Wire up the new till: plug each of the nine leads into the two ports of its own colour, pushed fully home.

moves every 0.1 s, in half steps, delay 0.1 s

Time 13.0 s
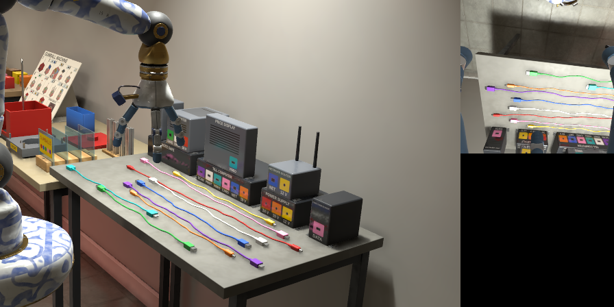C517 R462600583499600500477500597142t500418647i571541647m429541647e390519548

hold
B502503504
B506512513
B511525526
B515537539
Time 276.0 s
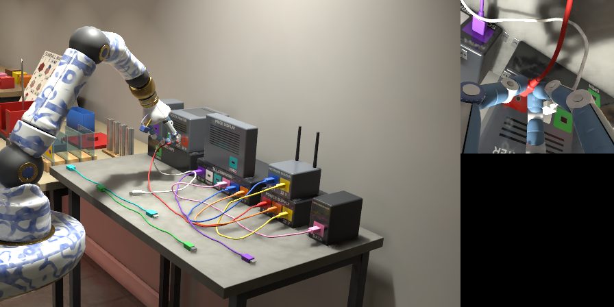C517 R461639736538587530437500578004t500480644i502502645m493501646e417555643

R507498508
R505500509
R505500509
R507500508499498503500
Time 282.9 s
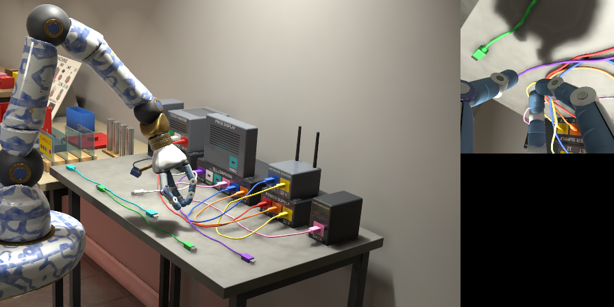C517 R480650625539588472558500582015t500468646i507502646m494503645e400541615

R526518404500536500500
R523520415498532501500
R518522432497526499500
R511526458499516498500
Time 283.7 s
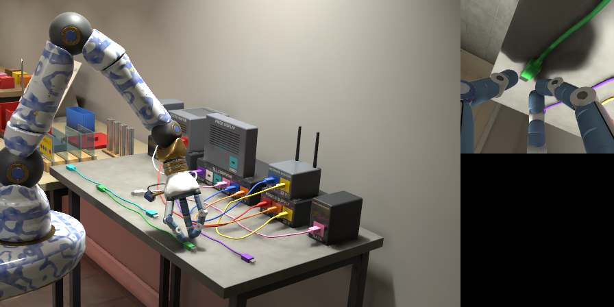C517 R486659603530588462578500563015t500468646i507502646m494503645e411545614

hold
R501500502
R499504504500504500500
R499508504499506498500
R499510504499506498500
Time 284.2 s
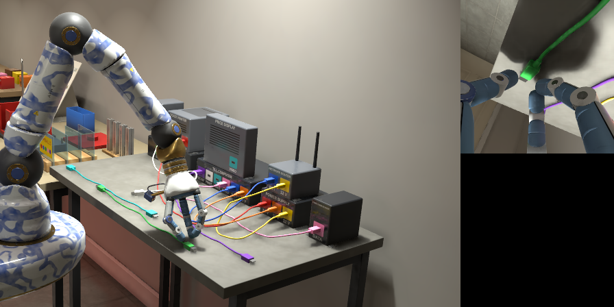C517 R486660603530587461579500561015t500468646i507502646m494503645e412545615

R499510503500504500500e511504496
R501510502
R502510499
R500510500
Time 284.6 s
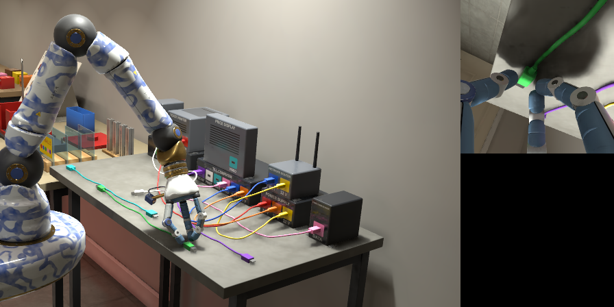C517 R486662604529587461580500559015t500468646i507502646m494503645e414546615

R500508500
R500506500
R500506500
R500506500
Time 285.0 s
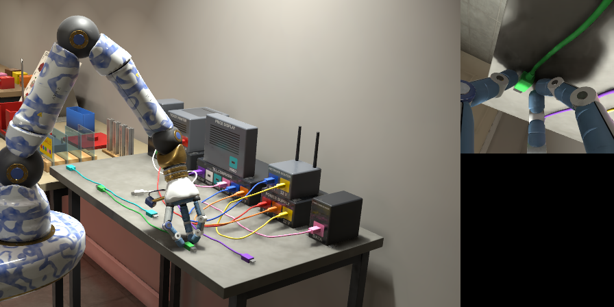C517 R486664604529587461580500559015t500468646i507502646m494503645e416546615

R500506500
R500506500
hold
R500500500t500501500i496500498
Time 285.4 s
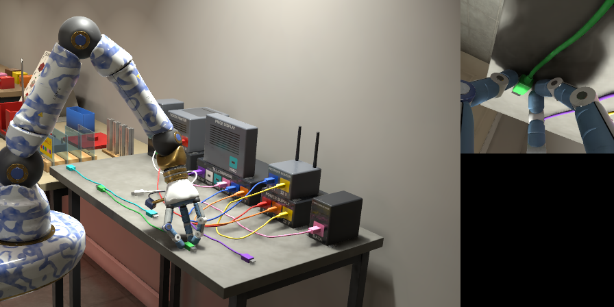C517 R486665604529587461580500559014t500468646i506502645m494502645e416547616

Ri494500497
Rt500502500i496500498
Rt500501500i497500499
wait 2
R499502498t500505500i498500501m502500501
R501502497
R501504497t500505500i498500501m503500501
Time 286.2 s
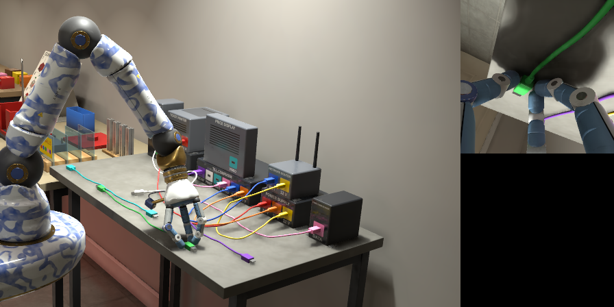C517 R486664604529587461580500559012t500472647i505502646m492503647e416547616

R501506497t500505500i498500501m504499500
Rt500515494i483491488m520490486
R502504499t500530484i468482468m535481465
R503488501502498499500t500539474i460477448m543477445
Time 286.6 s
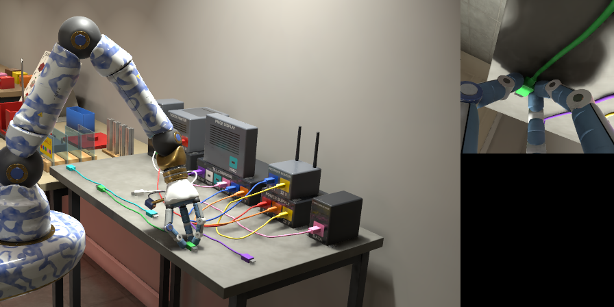C517 R486665604529587460580500559007t500476646i504501645m494501647e416547616

R499468504502494499500m542478447
R493454515500486500500t500533479i463479458m540480456
R488448526500476500500t500527485i468482468m535482466
R487448534500468500500t500526486i469482469m535482467
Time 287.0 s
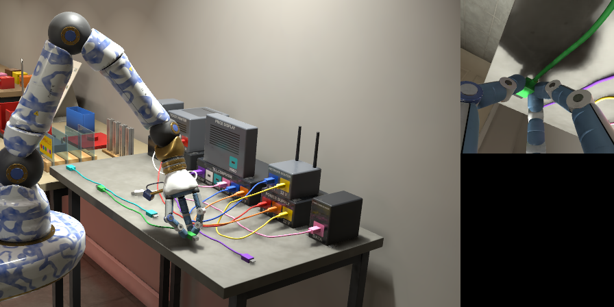C517 R485656607533587464573500568006t500477645i503502645m494502646e407543613

R485448537499464498500
R484450539498464501500
R484450538498464501500t500528484i467481465m537481463
R486452539500462500500t500532481i464479460m539479457
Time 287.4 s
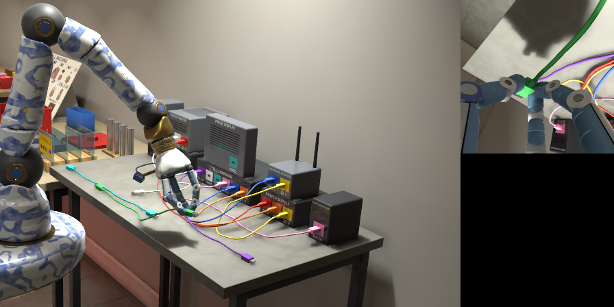C517 R482645616542587474552500585006t500477645i503502645m494502646e393540611

R484454539500464500500t500535477i462478453m542478450
R483454542500464500500t500535478i462478454m542478451
R482456545501464502500t500530483i466480463m538480461
R476458551501462502500t500528485i467481466m536481464
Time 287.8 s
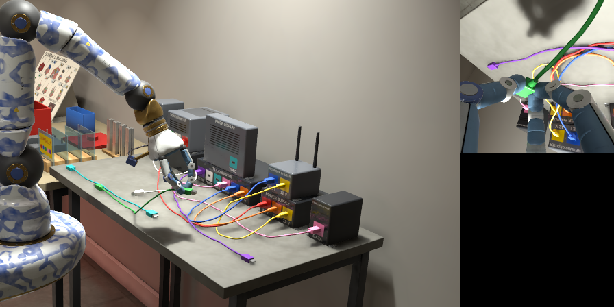C517 R478634626547587487527500596006t500477645i503502645m494502646e381539609

R470460559500462500500t500531481i464479460m539479457
R461466569500464500500t500535477i462478453m542478450
R455474577500468500500t500536476i461477450m543477447
R450484586500472500500
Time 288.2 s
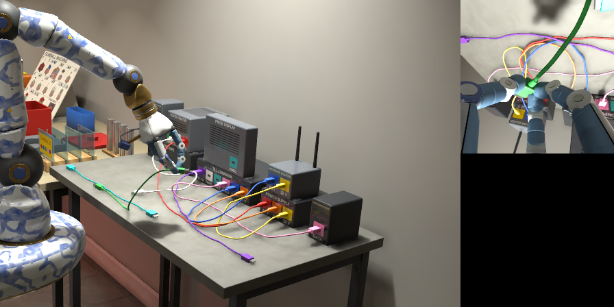C517 R470627641550587500500500600006t500478645i503502645m494501646e372539606

R444492588501478502500
R442498588501480502500
R444500588500480500500
R444500588501480502500
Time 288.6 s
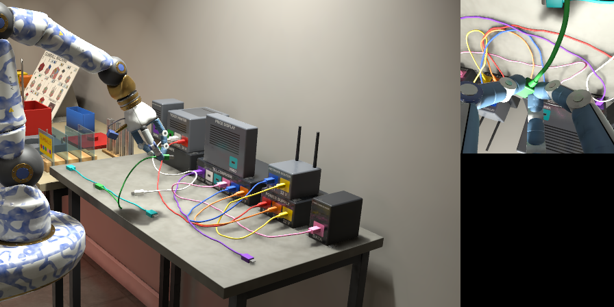C517 R457626660549587507484501599006t500478645i503502645m494501646e370540605

R442500588503480501500
R442500588503480501500
R443498590500480500500
R445498590500480500500
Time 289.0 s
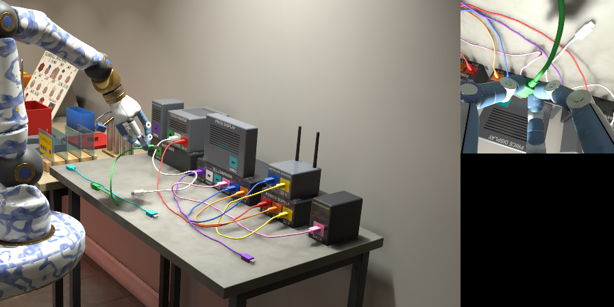C517 R444625680547587515469501595006t500478645i503502645m494501646e373539607

R445498590503482501500
R443498590503482501500
R443498590500480500500
R447498591500480500500
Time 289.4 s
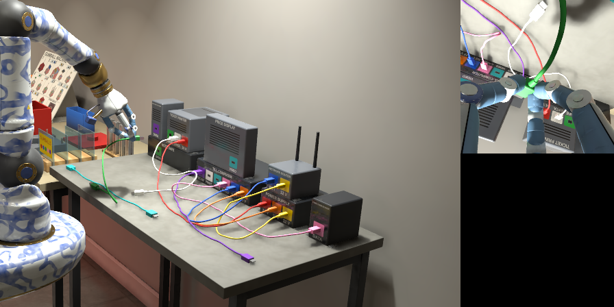C517 R431625700545587521456501590006t500478645i503502645m494501646e381539614

R452500591503480501500
R468506596503484501500
R485512601503488501500
R497520605503490501500
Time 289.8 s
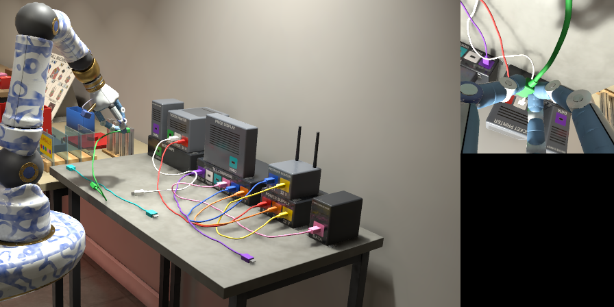C517 R424626721541587526446500584006t500478645i503502645m494501646e394542628

R501524604504492501500
R502528601505494502500e551546584
R506532600504494501500e544552582
R517538596504492501500
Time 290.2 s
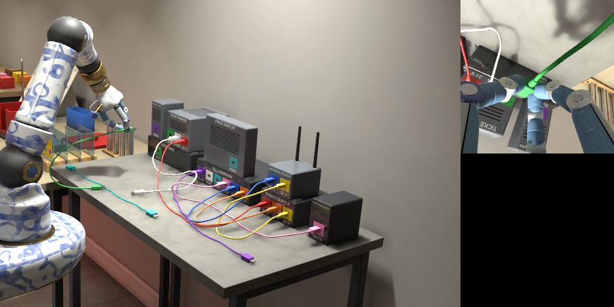C517 R424633744539587529442499582006t500478645i503502645m494501646e405552647

R526546591504492501500
R539556580504494501500
R545564569504494501500
R541564551
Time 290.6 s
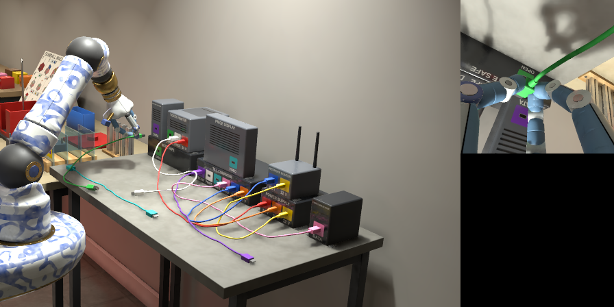C517 R431645761536587532438497579006t500478645i503502645m494501646e412566662

R533560533502498499500
R524550519502498499500
R516538509
R508520504t500534478i462478454m542478451
